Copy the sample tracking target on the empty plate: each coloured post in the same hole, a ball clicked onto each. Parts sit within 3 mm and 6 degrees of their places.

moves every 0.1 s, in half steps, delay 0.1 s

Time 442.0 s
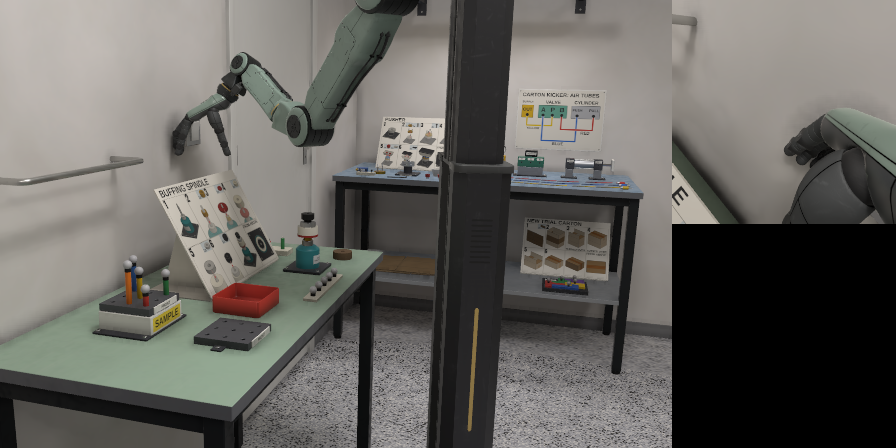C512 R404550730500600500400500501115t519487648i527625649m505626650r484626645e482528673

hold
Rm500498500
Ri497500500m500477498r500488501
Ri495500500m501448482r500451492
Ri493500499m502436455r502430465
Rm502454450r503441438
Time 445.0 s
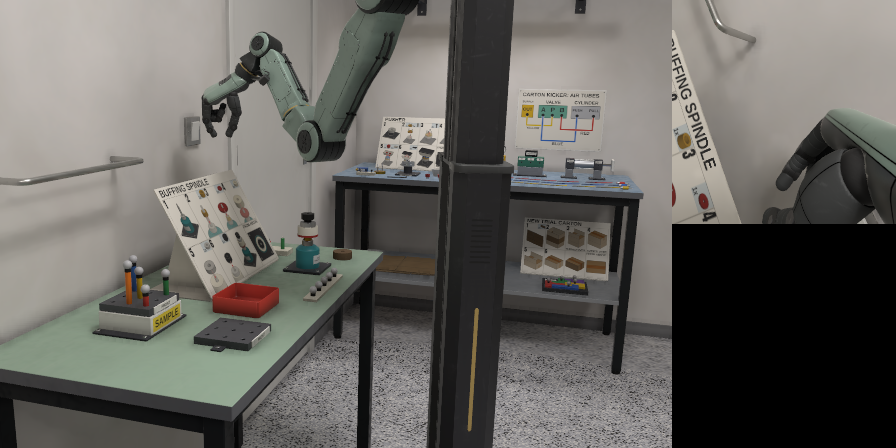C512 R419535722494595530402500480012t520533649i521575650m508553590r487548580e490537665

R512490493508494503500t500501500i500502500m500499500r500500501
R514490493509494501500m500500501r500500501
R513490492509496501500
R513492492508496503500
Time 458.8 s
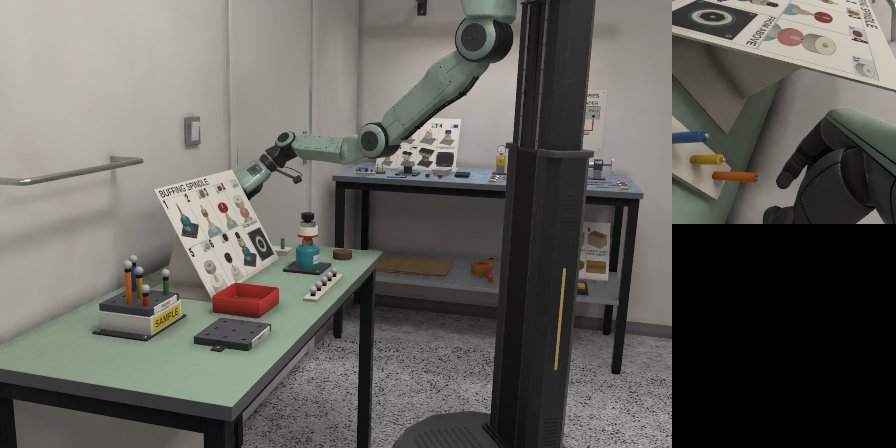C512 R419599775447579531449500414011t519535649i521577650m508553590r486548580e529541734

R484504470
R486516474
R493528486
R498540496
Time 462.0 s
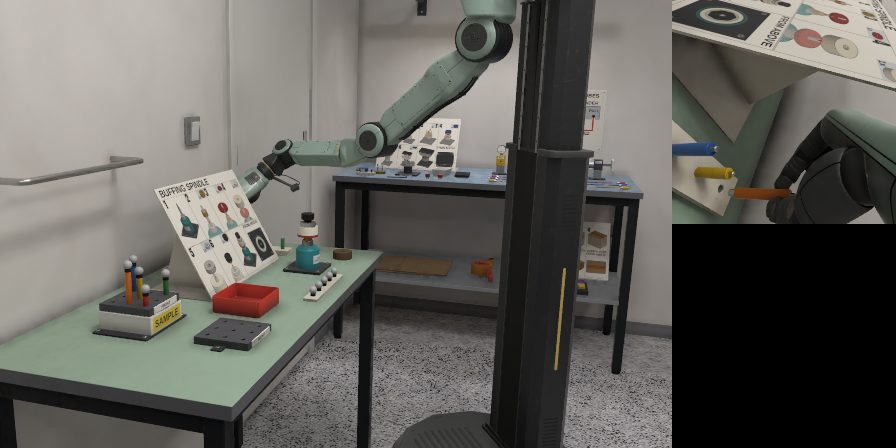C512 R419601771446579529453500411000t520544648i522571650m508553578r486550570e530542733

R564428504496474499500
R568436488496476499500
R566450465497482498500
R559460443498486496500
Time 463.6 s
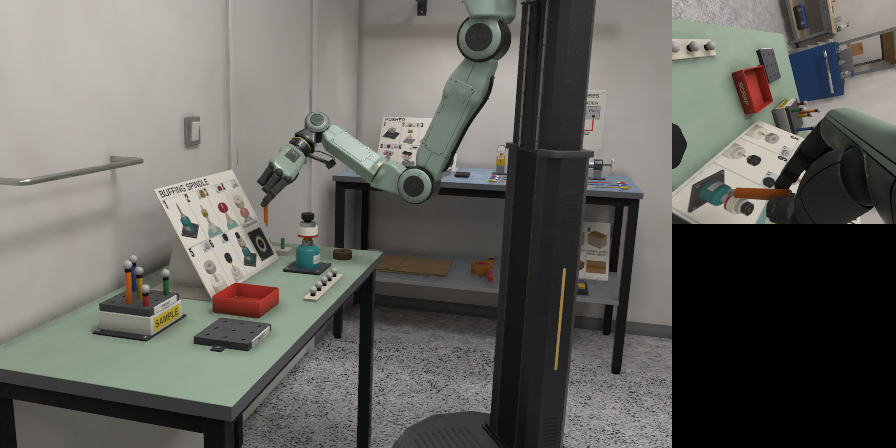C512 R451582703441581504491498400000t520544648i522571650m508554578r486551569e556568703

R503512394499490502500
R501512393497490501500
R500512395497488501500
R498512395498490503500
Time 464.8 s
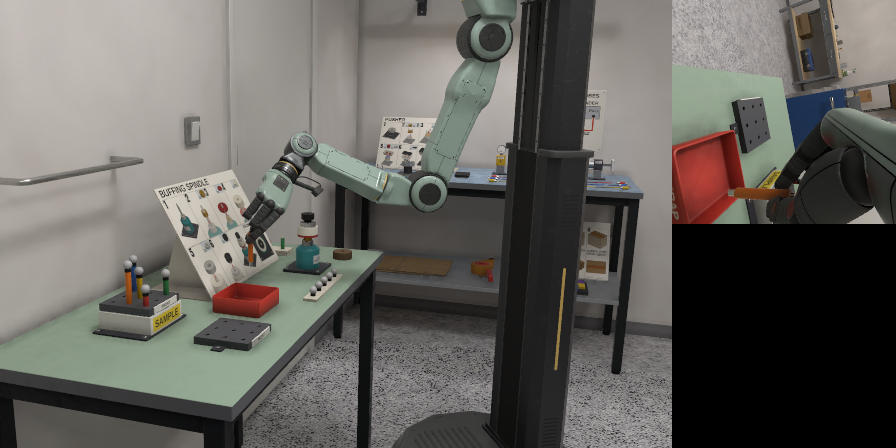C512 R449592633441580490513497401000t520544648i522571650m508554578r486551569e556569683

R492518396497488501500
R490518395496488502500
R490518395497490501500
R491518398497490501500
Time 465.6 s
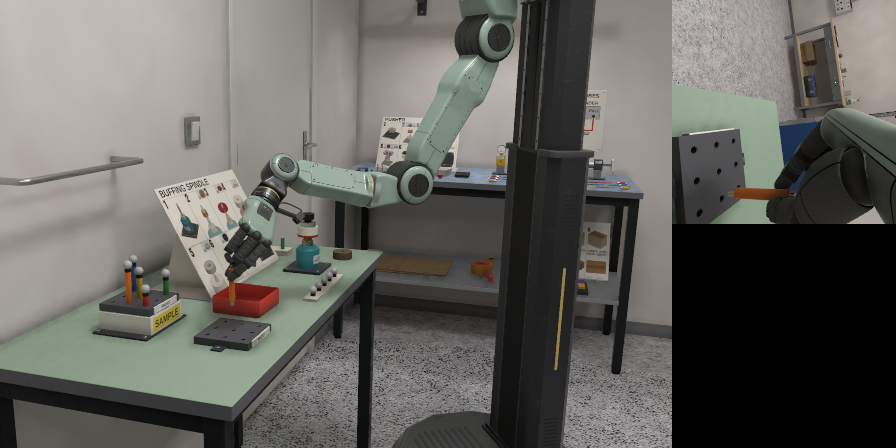C512 R445601586443580479528495404000t520544648i522571650m508554578r486551569e542560664

R491526420497492501500
R495532449497494501500
R498526477
R499512494
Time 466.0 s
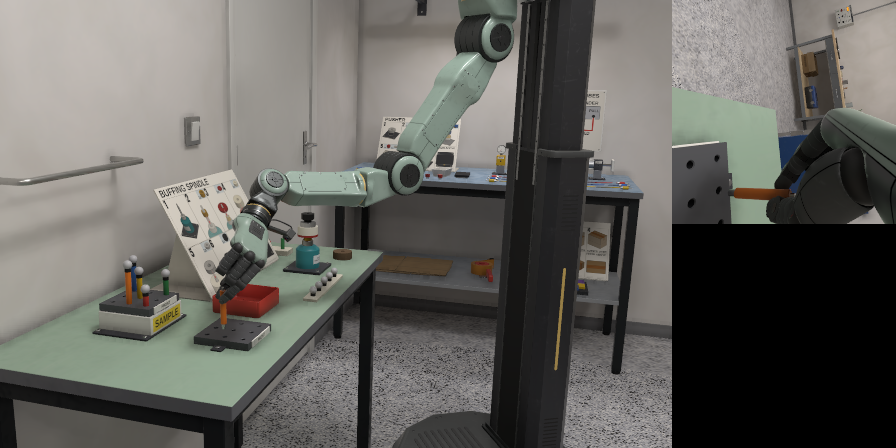C512 R444607573444579476533494406000t520544648i522571650m508554578r486551569e536554658

R499502502500500500500
hold
hold
hold
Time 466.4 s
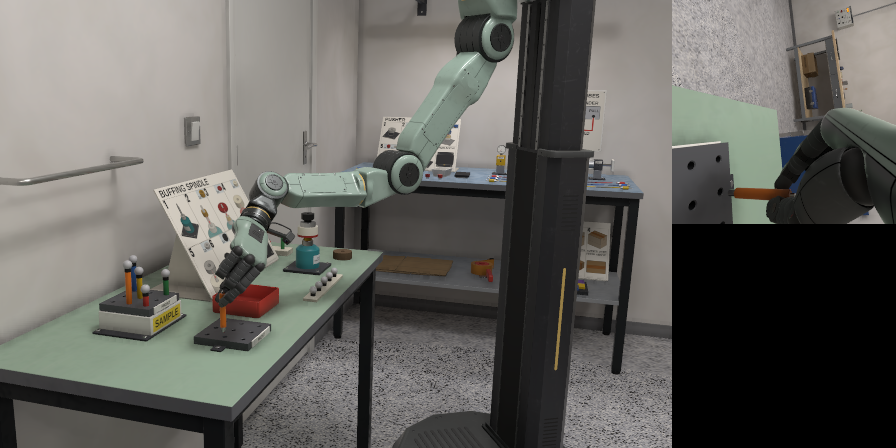C512 R444607573444579476533495406000t520544648i522571650m508554578r486551569e536554657

R502504504
R504508505
R504508505
R502506501
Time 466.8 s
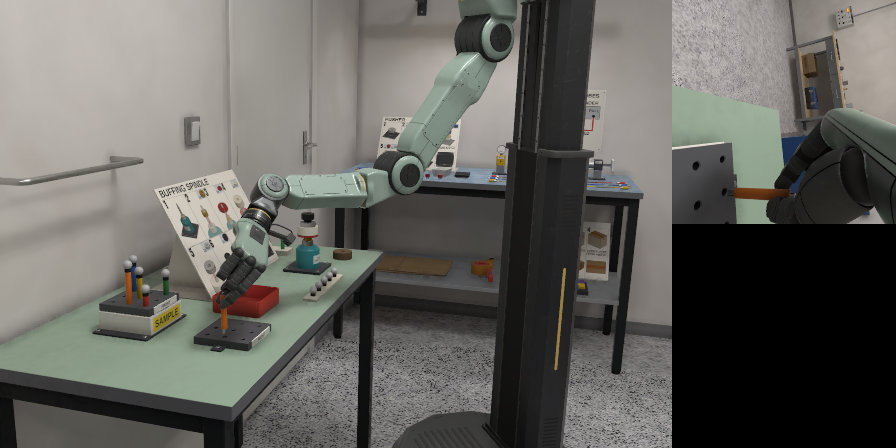C512 R444609574444579476533495406000t520544648i522571650m508554578r486551569e537555658

R500506500
R498508499
R500508500
R500508500
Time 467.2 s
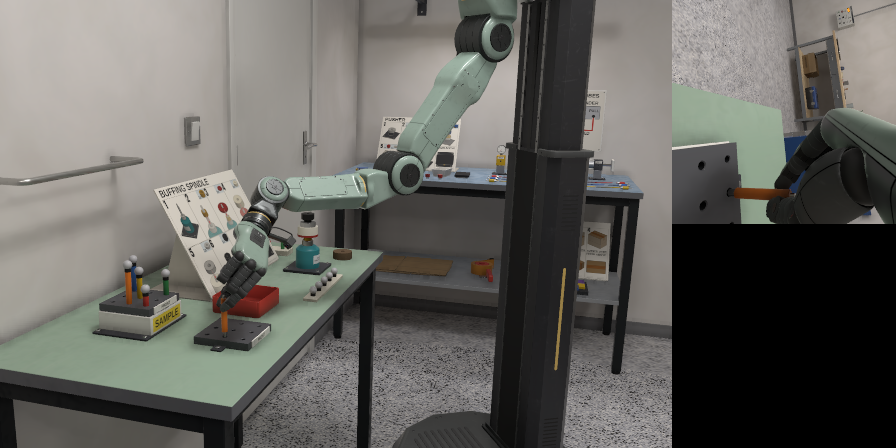C512 R444610574444579476533495406000t520544648i522571650m508554578r486551569e537554658

hold
hold
hold
R502508501
R502512501t500503499i500496499
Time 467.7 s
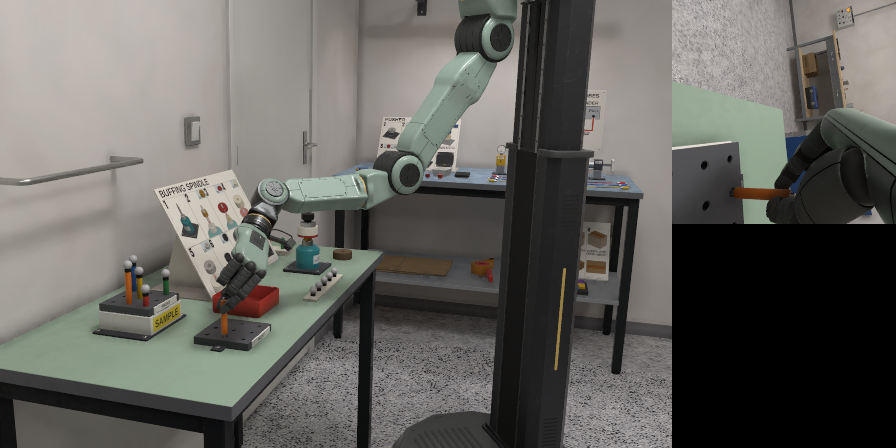C512 R444611574444579476533495406000t520544648i522571650m508554578r486551569e536554658

R500508500t500501500i500499500
Rt500499500i500501500
hold
Rt500499500i500501500
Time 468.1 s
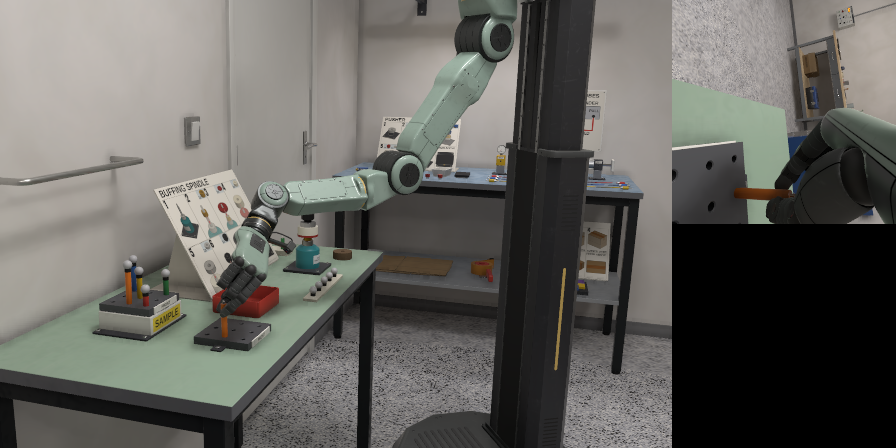C512 R444612574444579476533495406001t520543649i521572650m508554578r486551569e536554658

Rt500499500i500501500
Rt500497500i499503500
hold
Rt500495500m500500502r500499504
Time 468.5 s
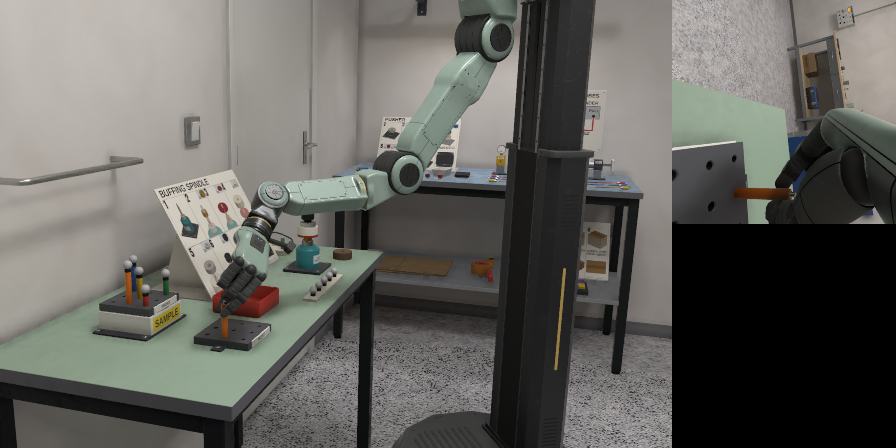C512 R444612574444579476533495406005t520540648i521575650m508554578r486551569e536554658

Ri500501500m500501505r500499506
Rt500497500m500499508r500499507
Rm500500505r500499506
hold
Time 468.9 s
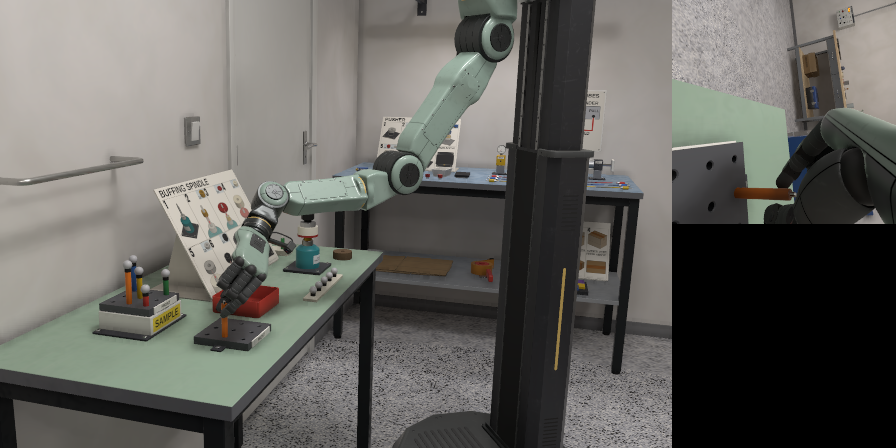C512 R444612574444579476533495406009t519537648i521576650m508553585r487549577e536554658

Rm500500503
Rm500500503r500500501
R500496500t500498500i499502500
R501476506m500500502
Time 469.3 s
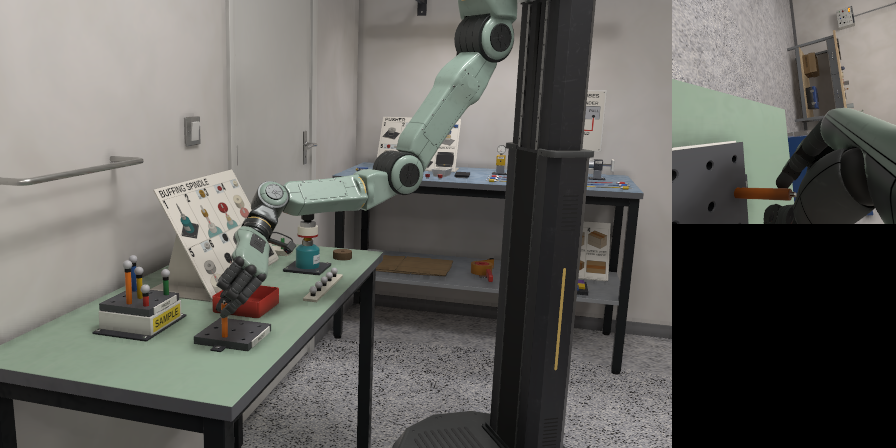C512 R444612574444579476533495406009t519536648i521576650m508553587r487549579e536554658

R502454516500504500500
R503450545500510500500m500499502
R505460575501516498500
R506470593501520498500
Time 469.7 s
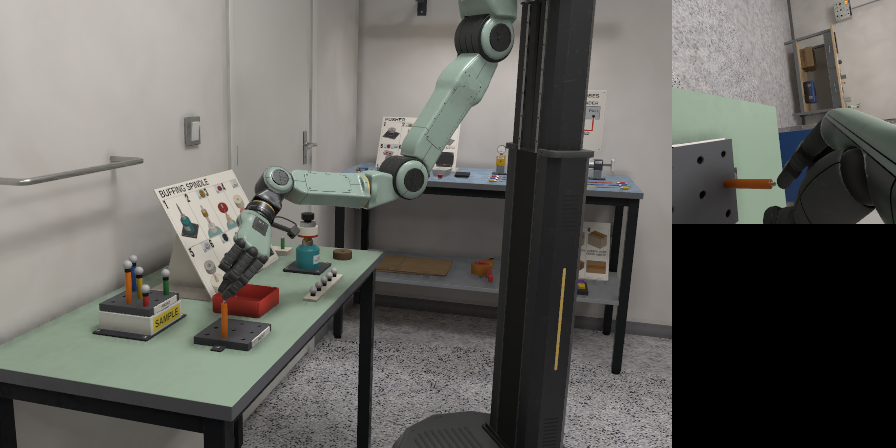C512 R445603584443579480526495404011t519535648i520578650m508552590r487549579e542560664

R506472600503522499500
R506476603503522499500
R506478603501522498500
R508480604501522498500
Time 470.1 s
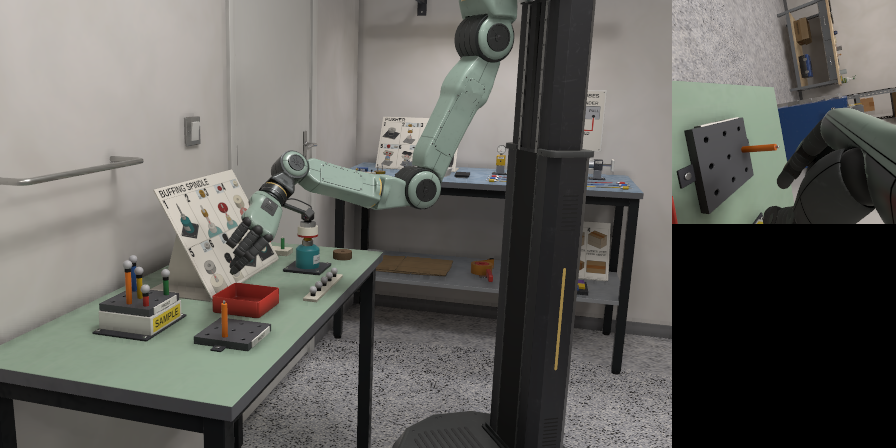C512 R447597606441580490510495401011t519535648i520578650m508552590r487549579e552566673

R507480605503522499500
R505482604503522499500
R505484604503520499500
R505486604503520499500
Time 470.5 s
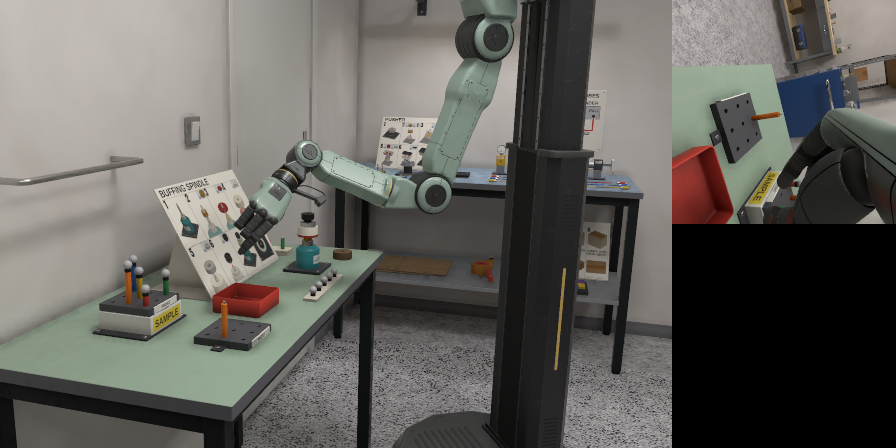C512 R449592633440580501493496400011t519535648i520578650m508552590r487549579e560570681

R505488604501520498500
R504488606501520498500
R506490607504520498500
R506492607504520498500
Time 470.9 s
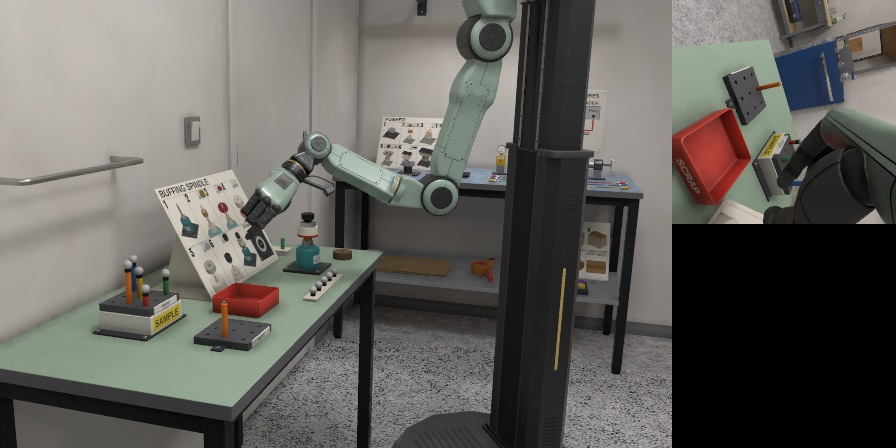C512 R450589657442581510478497403011t519535648i520578650m508552590r487549579e566572686

R504496606501520498500
R504498606501520498500
R503500608504522498500
R503502608504522498500
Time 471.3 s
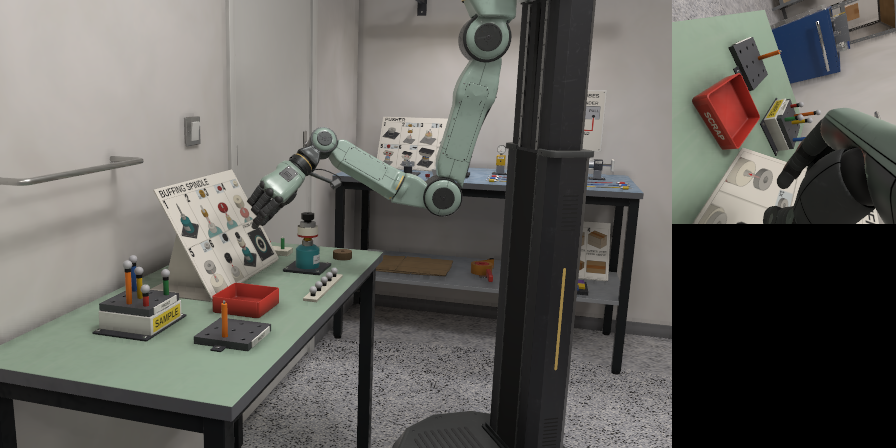C512 R452589681445581520463498407011t519535648i520578650m508552590r487549579e569573690

R504504606501520498500
R506506607501520498500
R505510609503520499500
R504514606504520498500
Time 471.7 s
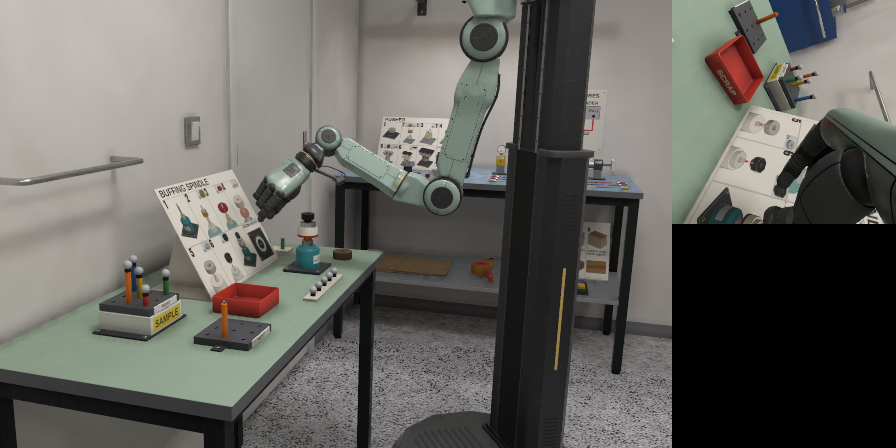C512 R453590702448582526452498413011t519535648i520578650m508552590r487549579e571573694

R505516604502522497500
R505518604501522498500
R507520605503522499500
R508524604503520499500
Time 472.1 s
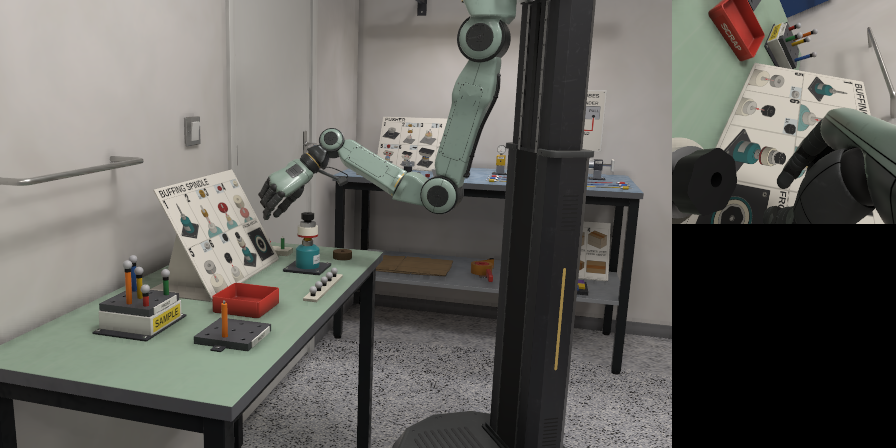C512 R455594728455582536437499423011t519535648i520578650m508552590r487549579e570573698

R507530601501520498500
R509534599501520498500
R510538598503520499500
R509538585503518499500
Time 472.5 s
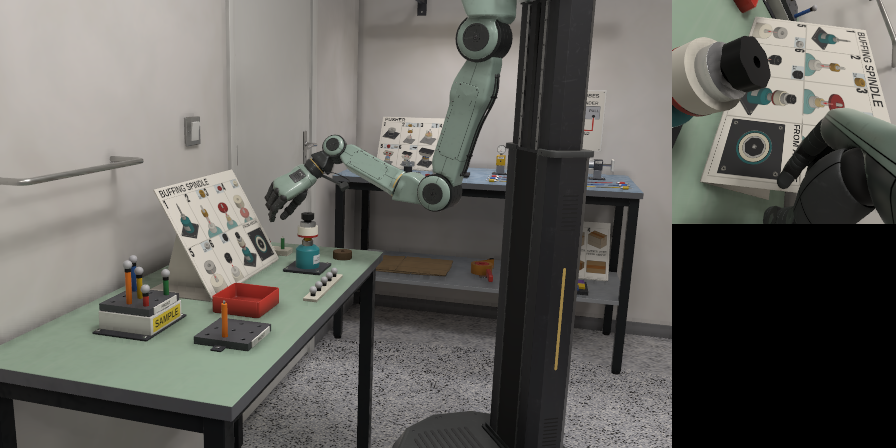C512 R457601748461582541427500431011t519535648i520578650m508552590r487549579e569572703

R505534568503516499500
R502522540
R501508513
hold
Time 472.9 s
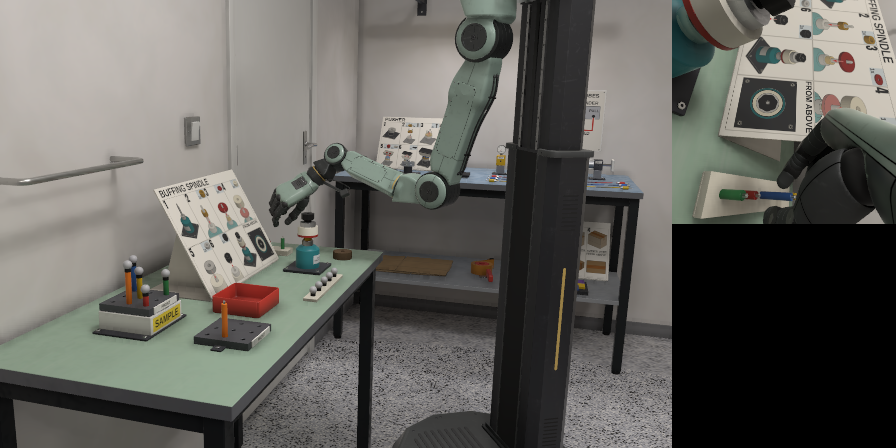C512 R458606758464582544423500437011t519535648i520578650m508552590r487549579e568572705

hold
hold
hold
R500524500
R502546501
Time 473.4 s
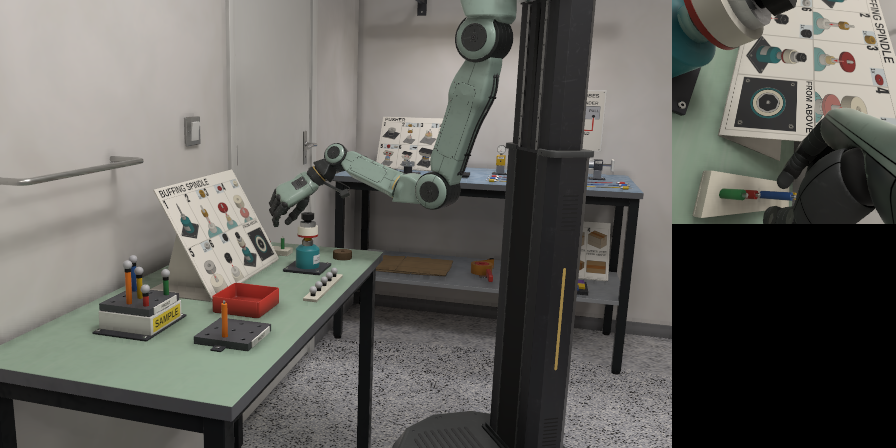C512 R458607757464582545423500437011t519535648i520578650m508552590r487549579e568572705

R503554499
R503552499
R503544499
R500530500
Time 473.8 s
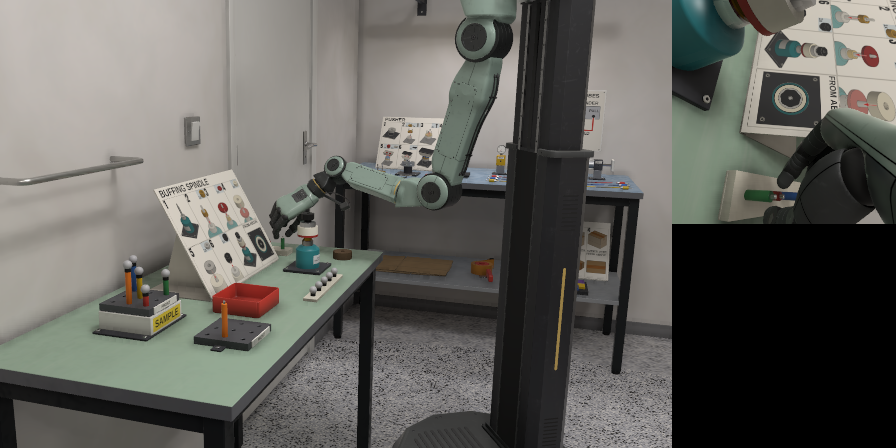C512 R459619757464582544423501437011t519535648i520578650m508552590r487549579e570572704

R500514500
hold
hold
Rt500501500i500499500
